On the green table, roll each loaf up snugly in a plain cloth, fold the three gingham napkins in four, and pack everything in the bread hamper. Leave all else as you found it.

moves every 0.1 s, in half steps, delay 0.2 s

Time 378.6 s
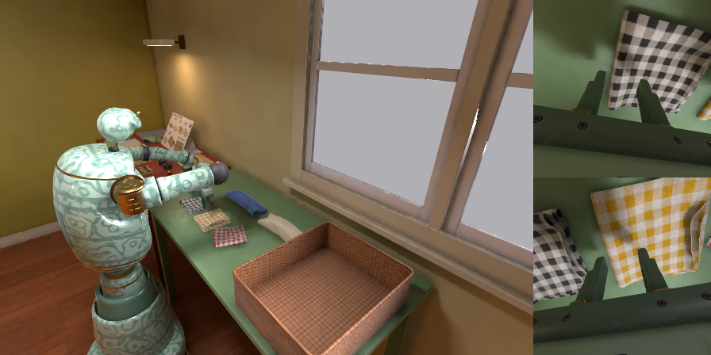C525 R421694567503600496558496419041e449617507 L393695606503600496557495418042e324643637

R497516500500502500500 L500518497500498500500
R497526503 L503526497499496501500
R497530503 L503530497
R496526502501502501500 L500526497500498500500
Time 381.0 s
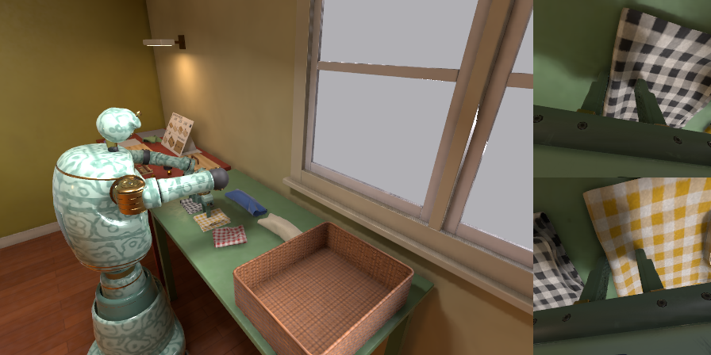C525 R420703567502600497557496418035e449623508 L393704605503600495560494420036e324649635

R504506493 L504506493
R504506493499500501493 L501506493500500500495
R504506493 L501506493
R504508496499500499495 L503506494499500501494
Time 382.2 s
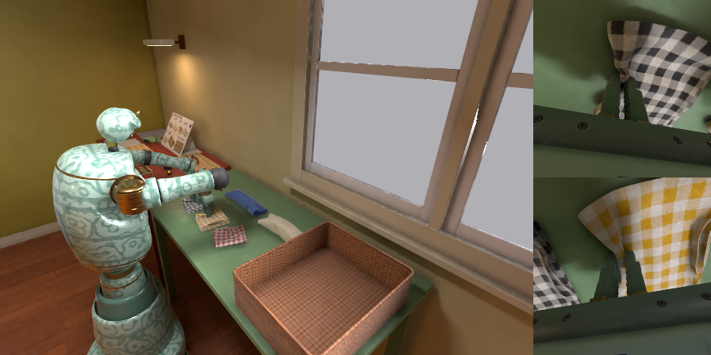C525 R422703565504600496557494418011e450622507 L395704602505600494560493420008e326649634

hold
hold
R501494496 L501492496501500501500
R503480494501500501500 L503478494
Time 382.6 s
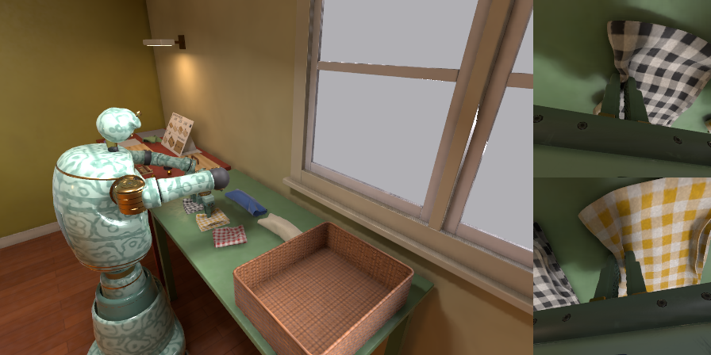C525 R422703564504600495557494418011e450622507 L396704602505600494560492420008e326649634

R507464493503500503500 L505462491503500503500
R508454488 L507454487504500504500
R508450486501498501500 L511450485503498503500
R509452484503498503500 L512452484503498503500
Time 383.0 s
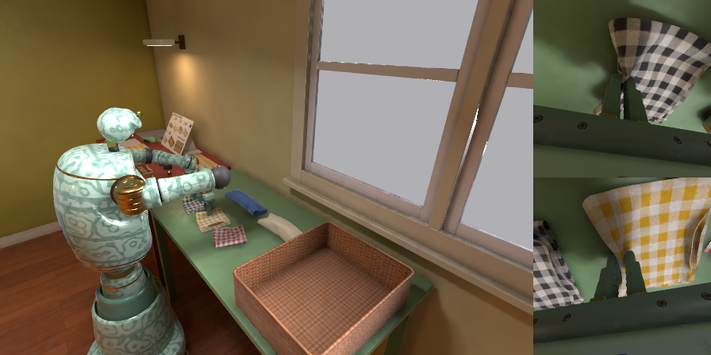C525 R423698563503600496557496418010e451620504 L396698600503600496560495420006e329646635

R512456484503498503500 L512454481503498503500
R515456481501498501500 L515454478503496503490
R513456480500498503500 L515456478
R513456480500496503500 L516456479501498501500
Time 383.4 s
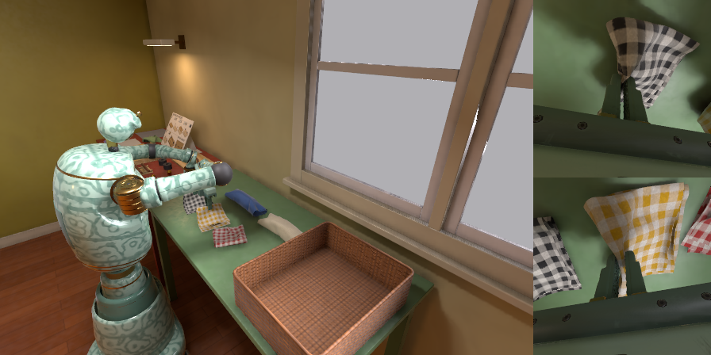C525 R426688560501600499558498419010e454613498 L399688597501600498561498421006e335639635

R516456479501494501500 L515456481501496501500
R516456479501492501500 L512456484501492501500
R515456481501490501500 L509456487500490500500
R513456480500486500500 L508454488500488500500
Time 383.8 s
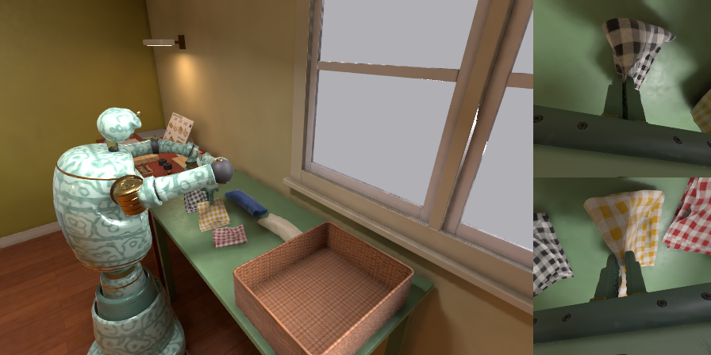C525 R429678555500600500561500421010e456608491 L402678593500600500564500423003e342631634

R513454480500484500500 L508454488499488501500
R515456481500484500500 L507456490499488501500
R511466485497488500500 L504466493500490500500
R507476490497492500500 L501476496500492500500
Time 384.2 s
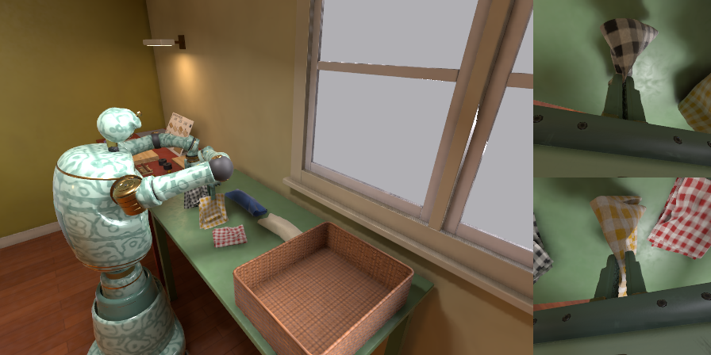C525 R432668551500600501569501428010e456602485 L404669590499600499570500429003e345623633

R503488494500496500500 L500488497500496500500
R500496497
hold
hold
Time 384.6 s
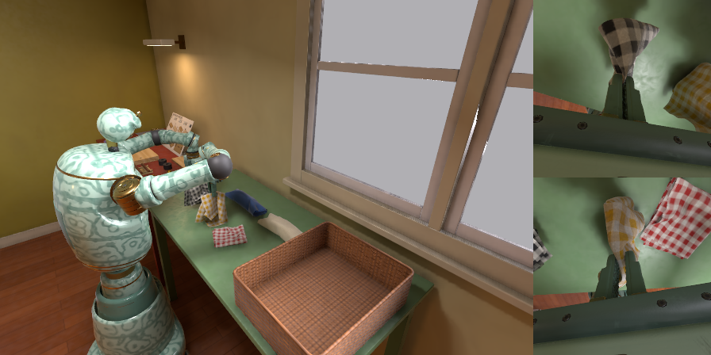C525 R433664549500600500573500432010e456598482 L405664589499600500573500432003e347618632

hold
hold
hold
hold
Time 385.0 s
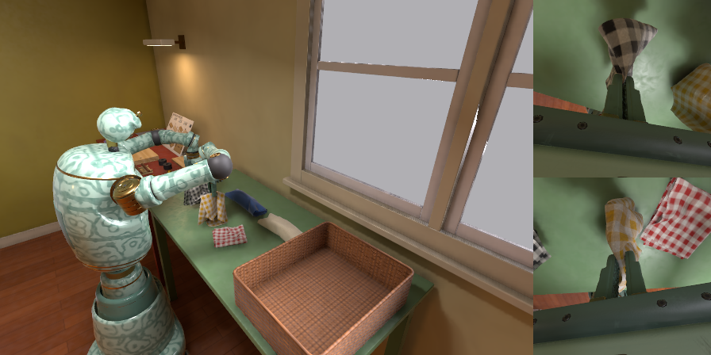C525 R434664549500600500573500432010e456598481 L405665589499600500573500432003e347618632

hold
hold
hold
hold
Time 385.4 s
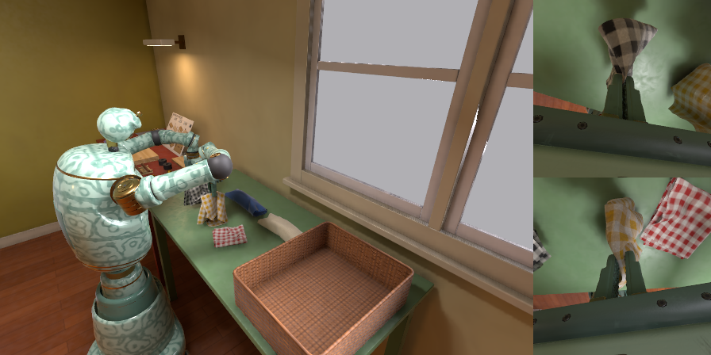C525 R434664549500600500573500432010e456598481 L405665589499600500573500432003e347618632

hold
hold
hold
hold
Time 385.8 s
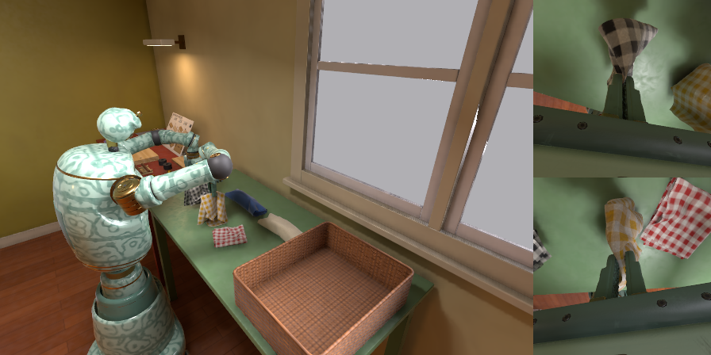C525 R434664549500600500573500432010e456598481 L405665589499600500573500432003e347618632

hold
hold
R508486500500490497500 L502486504501492499500
R517472499501482496500 L506470508501482496500
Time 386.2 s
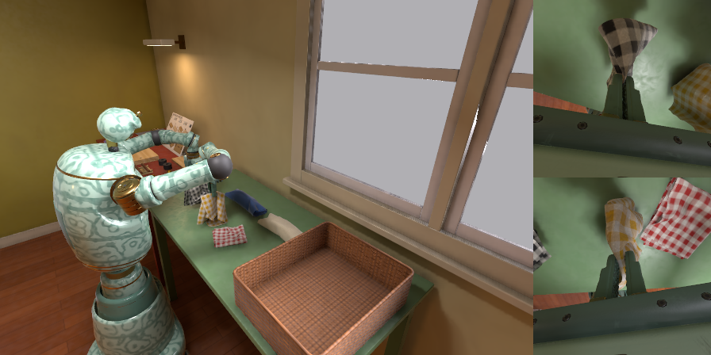C525 R434664549500600500573500432010e456598481 L405665589499600500573500432003e347618632

R525460499503476494500 L509458511501474496500
R533456500503470494500 L509454511503468494500
R535454500502466491500 L510452512503466494500
R535454500502466491500 L512454514503468494500
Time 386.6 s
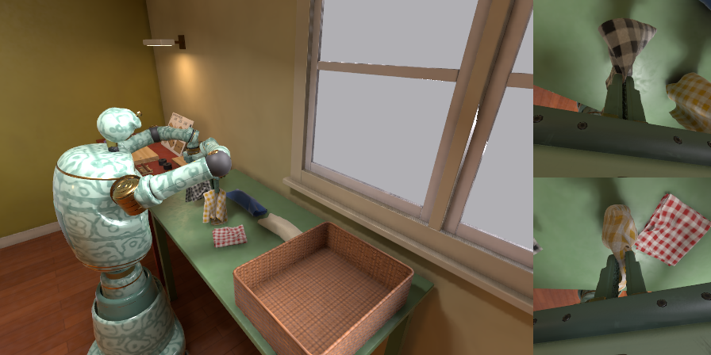C525 R438658549503600501582498443010e455595480 L406658591502600501582499443003e346614632

R536456503502468491500 L511456515503468494500
R536460503501468493500 L511458515503466494500
R537462504501466493500 L511462515503466494500
R537466504502466491500 L511466515503468494500
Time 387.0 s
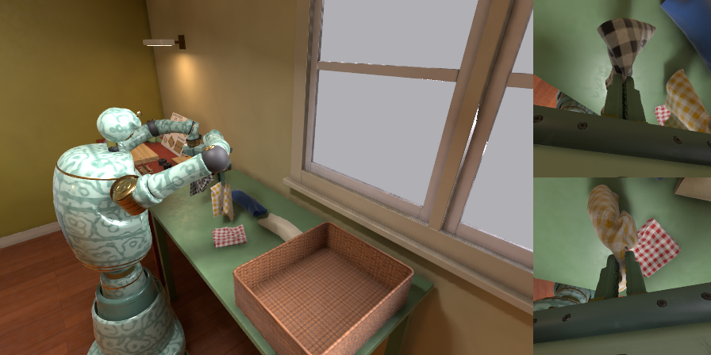C525 R446648550508600505594494466010e454590476 L409648594506600504594496466003e345605631

R536470506502468491500 L509468517501468493500
R536470506501468490500 L509470517500466492500
R534472507498468490500 L508472515500466492500
R536474508498468490500 L506472517500468492500
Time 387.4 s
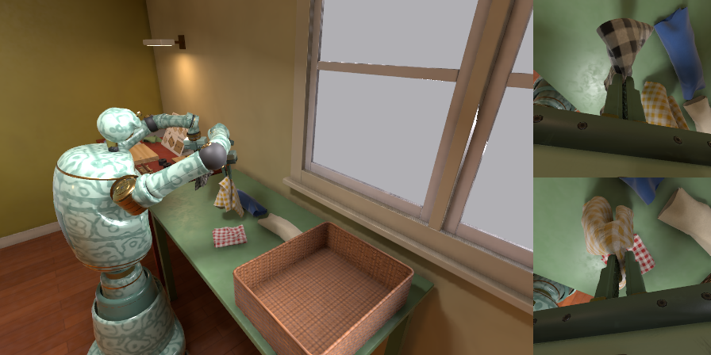C525 R454641551512599509599489490010e452586474 L411641598509599506599492490003e344598630

R537474507498468490500 L508474518500468492500
R537474507498468490500 L508476518500466492500
R537476510498468490500 L508476518500466492500
R539478511500466489500 L506476520500468492500
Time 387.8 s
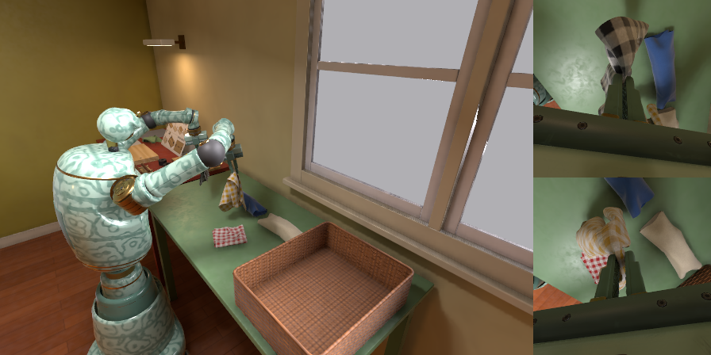C525 R462636552517598511597482514010e451584474 L413636602513599509598485515003e342594629

R539480511500466489500 L505478521500468492500
R537480510498468490500 L505480521500466492500
R537482513498468490500 L505484521500466492500
R537486513500468489500 L505486521498468493500
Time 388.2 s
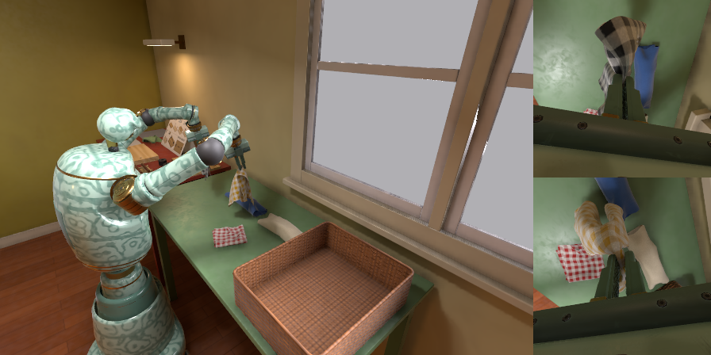C525 R471631555521597515589475538009e450583475 L415631606517598512590480539003e340590629

R529492510498476490500 L504488517498476493500
R519494506498484493500 L502494510500484494500
R509496502500492497500 L500498506500492497500
hold
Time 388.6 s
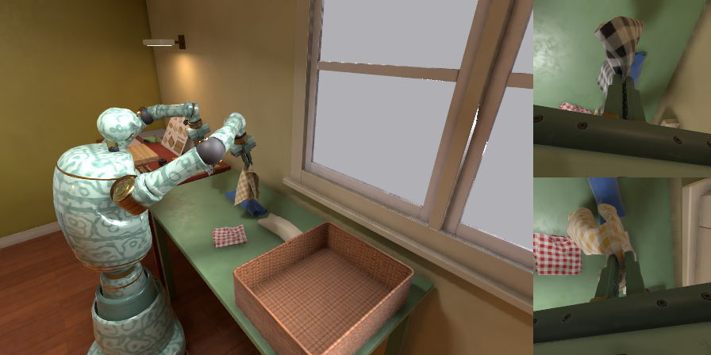C525 R478629557525595518577469556009e450583477 L416629611519597515579476557003e338587628

hold
R499498499
L499498499
hold
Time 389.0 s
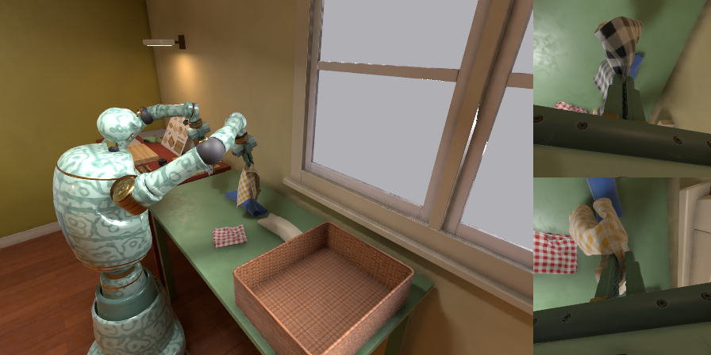C525 R479629558525595519576469557009e450583477 L416629611519597515577476559003e338587628

B500497500
B500492500
B500487500
B500481500
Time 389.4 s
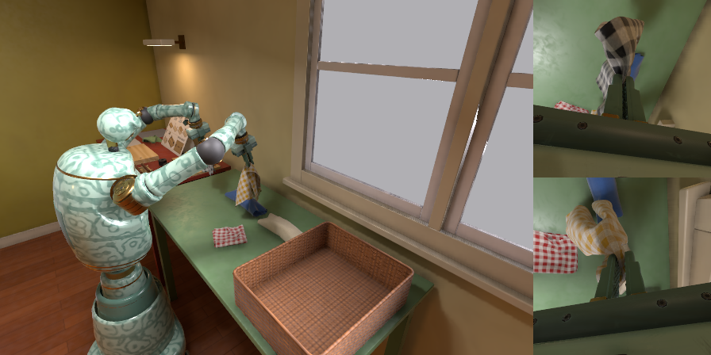C525 R479628557525595519576469557009e451583476 L416629611520597515577476558003e339587628

B500475500
B500470500
B500466500
B501461500
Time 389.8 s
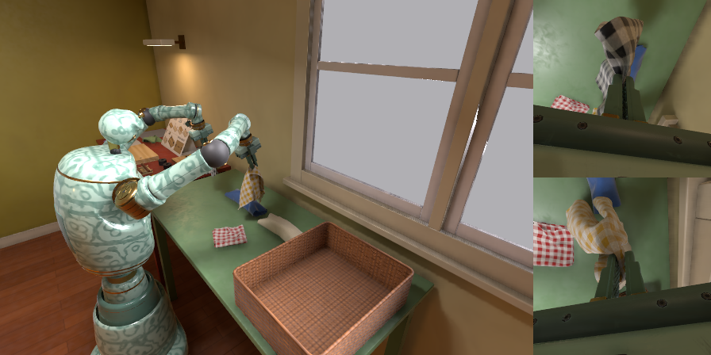C525 R484628550525595519576469557009e455583470 L422628603519597515577476558003e343587621

B501456499
B500452499
B500448500
B500445500
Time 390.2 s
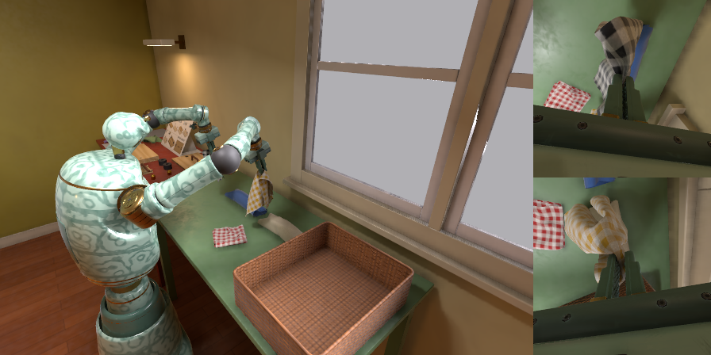C525 R495629536525595519576469557009e466583457 L433629589519597515577476558003e354587608

B500443500
B501440499
B501438499
B500436500
